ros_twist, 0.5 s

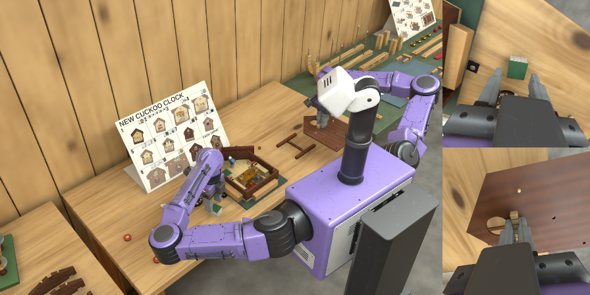R 484 -358 974, 0 0 -100, -99 -12 0, 11. L 447 204 896, 0 0 -100, -40 92 0, 48. Base. Camera -460 726 2031, 65 -41 -64, -57 -82 -5

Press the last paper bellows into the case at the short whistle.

right_twist: {linear: {x: 0.000, y: 0.000, z: 0.000}, angular: {x: 0.00, y: 0.00, z: 0.00}}
right_gripper: {position: 0.000}
left_twist: {linear: {x: 0.000, y: -0.001, z: -0.009}, angular: {x: 0.00, y: 0.00, z: 0.00}}
left_gripper: {position: 0.048}
cmd_vel: {linear: {x: 0.000, y: 0.000}, angular: {z: 0.000}}
